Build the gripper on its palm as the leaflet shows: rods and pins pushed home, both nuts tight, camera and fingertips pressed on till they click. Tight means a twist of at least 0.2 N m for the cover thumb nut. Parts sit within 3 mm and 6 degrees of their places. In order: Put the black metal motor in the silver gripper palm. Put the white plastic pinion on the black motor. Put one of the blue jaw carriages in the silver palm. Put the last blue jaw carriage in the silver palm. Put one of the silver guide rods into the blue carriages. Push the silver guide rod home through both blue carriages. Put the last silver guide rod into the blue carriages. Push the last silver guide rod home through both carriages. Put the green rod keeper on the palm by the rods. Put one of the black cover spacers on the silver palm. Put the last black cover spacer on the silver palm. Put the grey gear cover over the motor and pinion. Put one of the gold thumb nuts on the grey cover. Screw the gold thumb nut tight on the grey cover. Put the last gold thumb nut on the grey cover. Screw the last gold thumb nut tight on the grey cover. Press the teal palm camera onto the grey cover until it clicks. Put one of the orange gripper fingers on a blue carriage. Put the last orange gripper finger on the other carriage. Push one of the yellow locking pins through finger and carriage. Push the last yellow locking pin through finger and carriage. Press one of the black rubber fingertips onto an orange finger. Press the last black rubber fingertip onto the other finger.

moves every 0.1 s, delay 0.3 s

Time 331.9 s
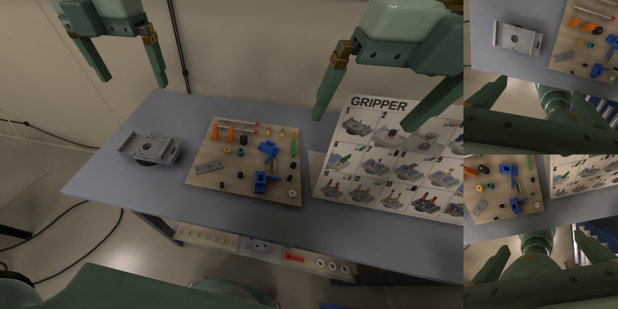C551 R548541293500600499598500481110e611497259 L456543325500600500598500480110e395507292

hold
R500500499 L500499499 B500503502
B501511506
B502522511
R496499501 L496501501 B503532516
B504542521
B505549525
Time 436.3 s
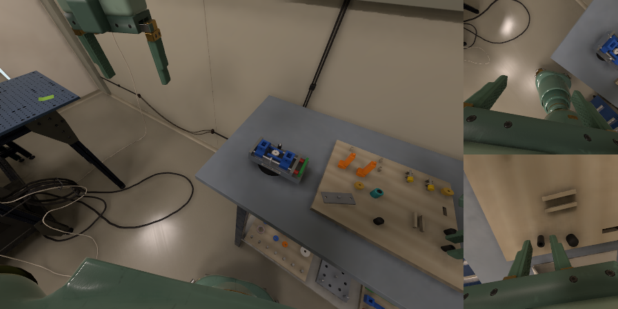C551 R641620267500600499556501583031e638538199 L456542328500600500598500480110e397500289

R500499499500500500469
hold
hold
R500500500
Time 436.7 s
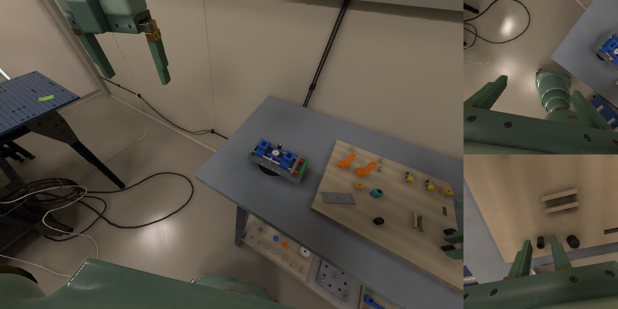C551 R641622267500600500555500583031e638538200 L456542328500600500598500480110e397500289

R500499500
R500494500
R500488500
R500485500
R499485499
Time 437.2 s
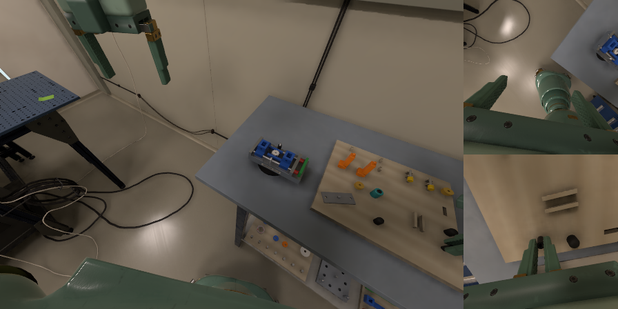C551 R641621267500600499555500583012e638538200 L456542328500600500598500480110e397500289

R499490499
hold
hold
hold
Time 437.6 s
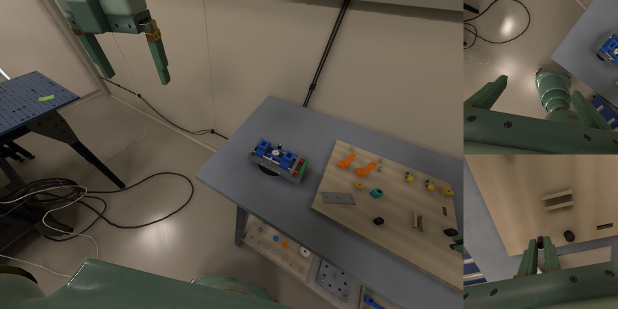C551 R641616267500600500555500583012e638537198 L456542328500600500598500480110e397500289

R497493501500498500500
R491486503500495500500
R478483508500490500500
R465483512500485500500
R456485515500482500500
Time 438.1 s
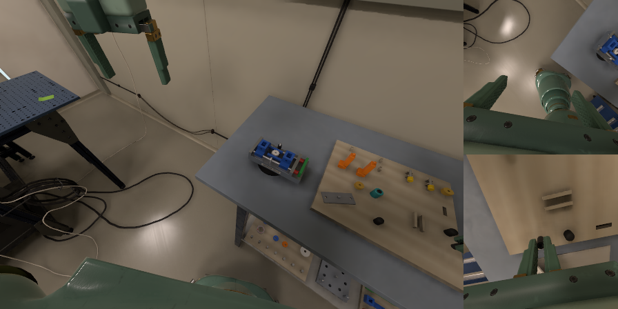C551 R640614267500600499554500584012e638537198 L456542328500600500598500480110e397500289

R452488517500482501500
R450490518500482501500
R449491518500481500500
R448492518500481500500e501504542
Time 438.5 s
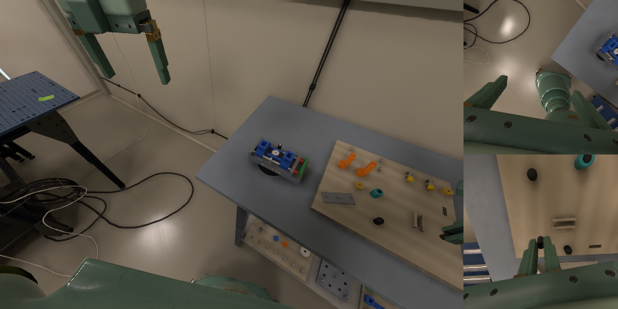C551 R627607271501600500537500593012e639538201 L456542328500600500598500480110e397500289

R449492519500482501500
R451491521500482501500
R450493523500481501500
R452493525500482500500
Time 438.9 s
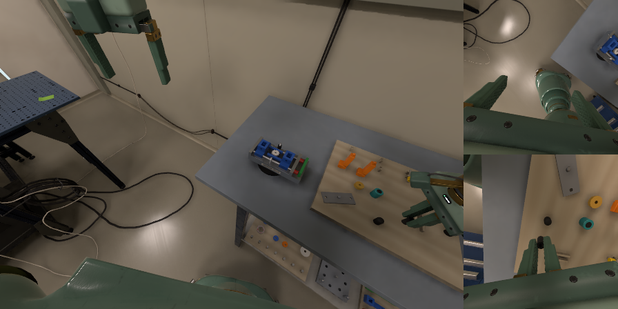C551 R606604279501600500510500599012e640540216 L456542328500600500598500480110e397500289

R453493527500482500500
R455494529500482501500
R456494531501481501500
R457494533501481501500
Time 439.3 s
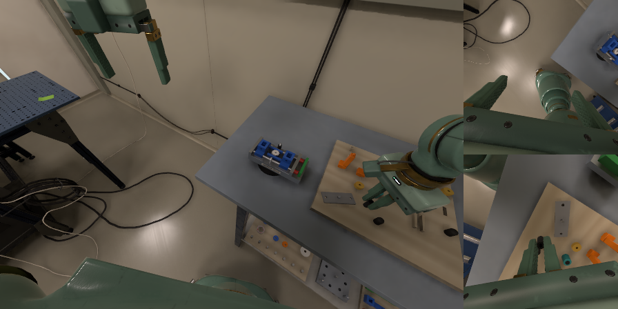C551 R587601287500600500486501599012e636541238 L456542328500600500598500480110e397500289

R458494535501482500500
R459495536501482500500
R459496536501482500500
R461497536501482501500
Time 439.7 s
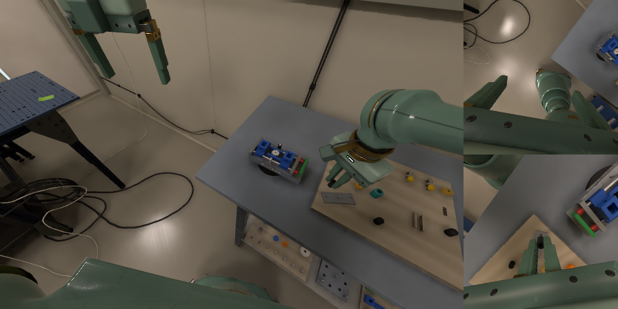C551 R566598302500600499457501590012e625542260 L456542328500600500598500480110e397500289

R461499536501481501500
R465503533501482500500
R470506528501484500500
R480510519501488501500
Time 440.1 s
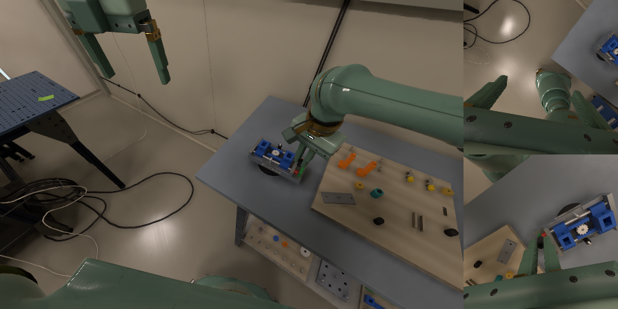C551 R549596317500600499434501575012e609542277 L456542328500600500598500480110e397500289

R490514510501493501500
R498514504501497500500
R501512501
R501507500
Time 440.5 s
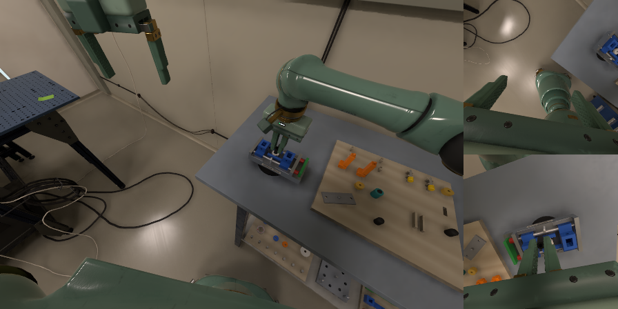C551 R536599329500600499418501558012e594546286 L456542328500600500598500480110e397500289

hold
hold
hold
hold
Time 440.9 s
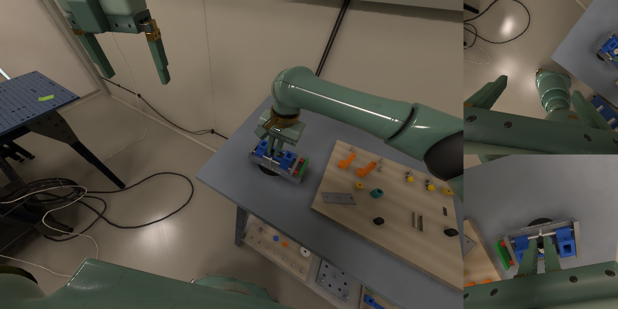C551 R535604330500600500417500556012e592550286 L456542328500600500598500480110e397500289

hold
hold
R501499499
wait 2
R500500500
hold
R500503499
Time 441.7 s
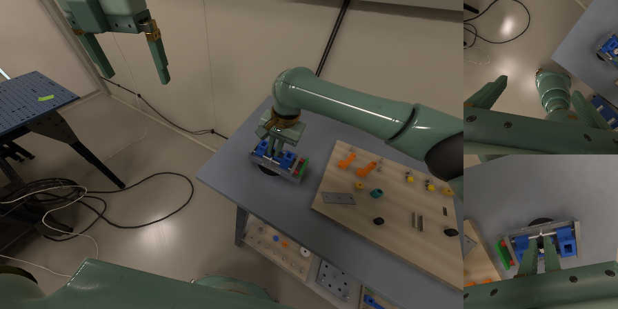C551 R535604330500600500417500556012e593550286 L456542328500600500598500480110e397500289

R500506499
R500507499500500501500
R499506500
R500505500
R500505499
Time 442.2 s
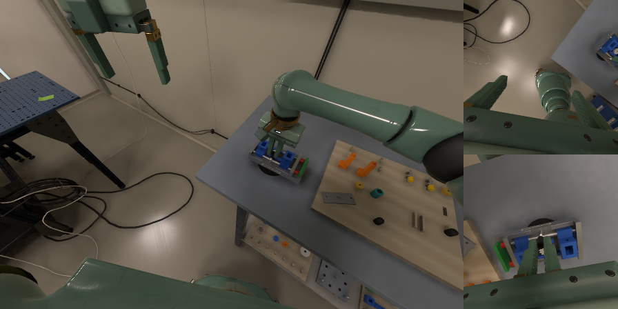C551 R535605330500600500417500556012e593551286 L456542328500600500598500480110e397500289

R500504499
hold
hold
hold
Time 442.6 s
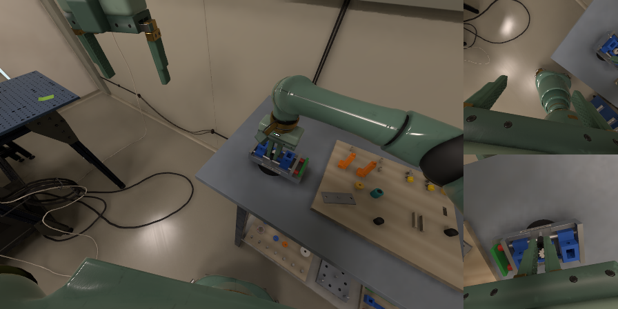C551 R535608330499600500417500556012e593553285 L456542328500600500598500480110e397500289

R500503500
R501507500
R501510500
R500511500
R500510500
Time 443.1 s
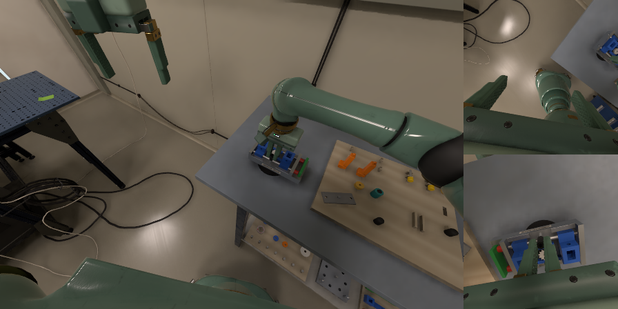C551 R535609330499600499417500556012e593553285 L456542328500600500598500480110e397500289

R500509500
R501506500
R501504500
hold
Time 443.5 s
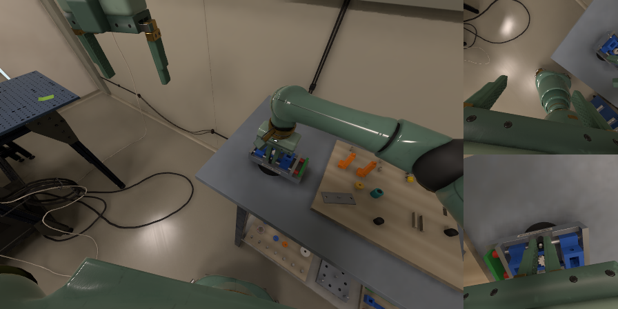C551 R535614330499600500417500556012e592556285 L456542328500600500598500480110e397500289

hold
R501501500
R501500500500500500514
R501500500500500500508
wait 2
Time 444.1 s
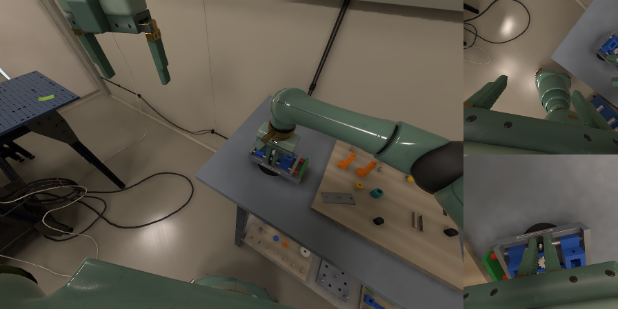C551 R535615330499600500417499556012e592557284 L456542328500600500598500480110e397500289

R499498499
R499491500
R500483500
R503477498500504500500
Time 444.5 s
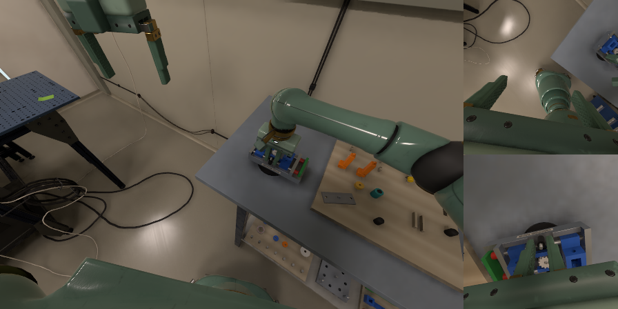C551 R535615330499600499417499556020e592557284 L456542328500600500598500480110e397500289

R506475495500508500500
R512478491500513500500
R520483487500517499534
R526489483499519500500
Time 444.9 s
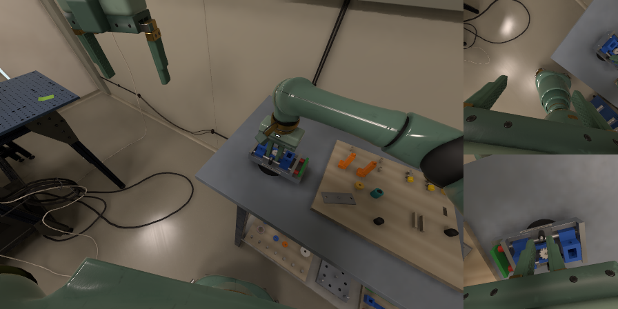C551 R536607329499600500419499559020e593553285 L456542328500600500598500480110e397500289

R529493481499519500500
R530497479499519500500
R531499479500519500500
R532502478499519500500
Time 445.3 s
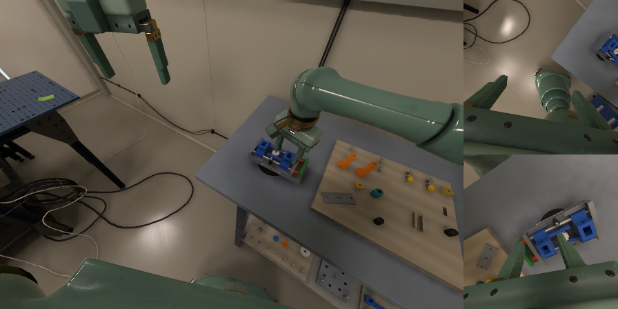C551 R545601324499600500436500577054e602546281 L456542328500600500598500480110e397500289

R534503478499519500500
R534504478499520500500
R533505478499519499500
R531507479499519499500
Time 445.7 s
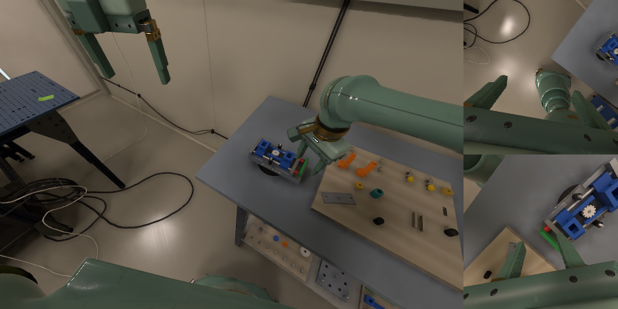C551 R558601315499600500460500592054e615544272 L456542328500600500598500480110e397500289

R529509480500519500500
R525512483500518500500
R519515487499515500500
R511518493499509500500
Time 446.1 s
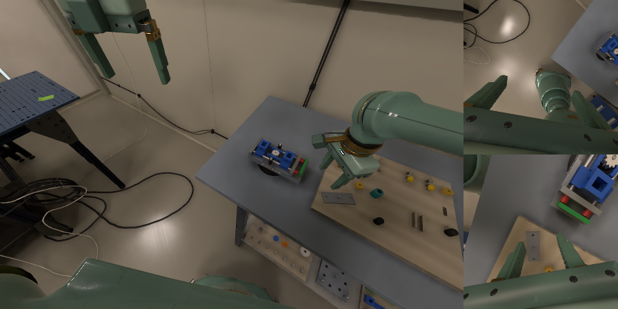C551 R572604306500600500488500599054e625543260 L456542328500600500598500480110e397500289

R504517497500504500500
R501511499
hold
hold
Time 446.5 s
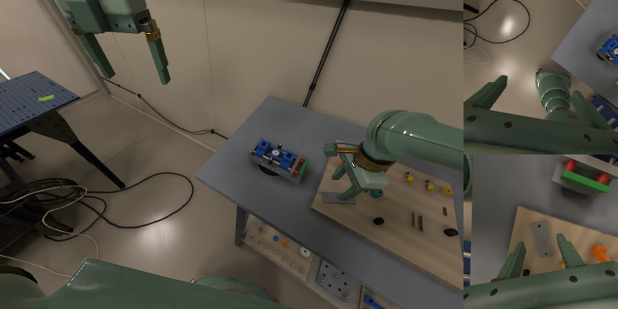C551 R578609302499600499505501600054e630546252 L456542328500600500598500480110e397500289

hold
hold
R497492500
R495487500
R496496499
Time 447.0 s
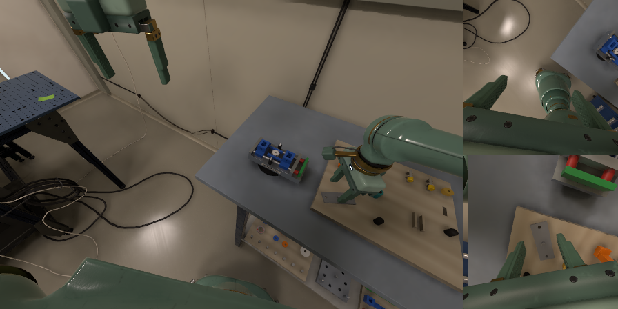C551 R579612302500600499506501600054e630547251 L456542328500600500598500480110e397500289

R499508499
R500509500
R500503500
hold
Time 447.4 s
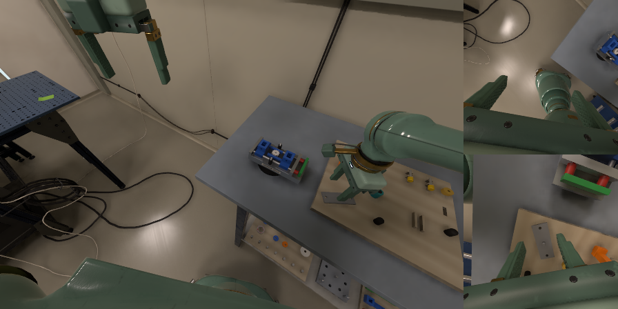C551 R577610302500600500506500600054e630546252 L456542328500600500598500480110e397500289

hold
R500508499
R500517499
R500522500
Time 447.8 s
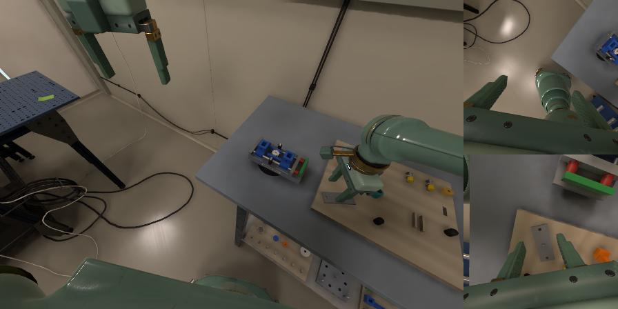C551 R577612302500600499506501600054e630547252 L456542328500600500598500480110e397500289

R500523500
R500521499
R500515499
R500507500
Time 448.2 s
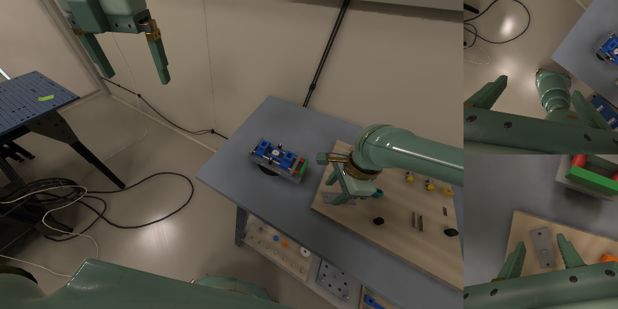C551 R577619302500600499506501600054e629550252 L456542328500600500598500480110e397500289

hold
hold
R500499500500500500460
R500499500500500500460
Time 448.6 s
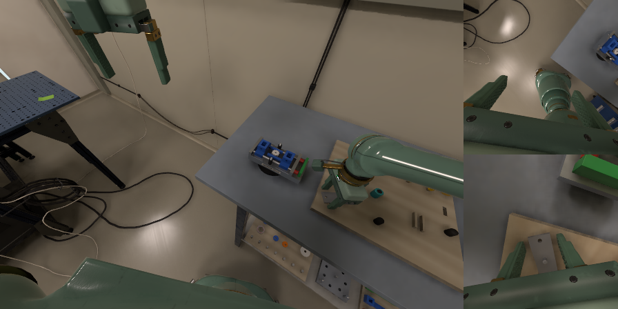C551 R577625302499600499506501600054e628554252 L456542328500600500598500480110e397500289

R500499500500500500464
hold
R500499499
R500494499
R500488499
R500485500
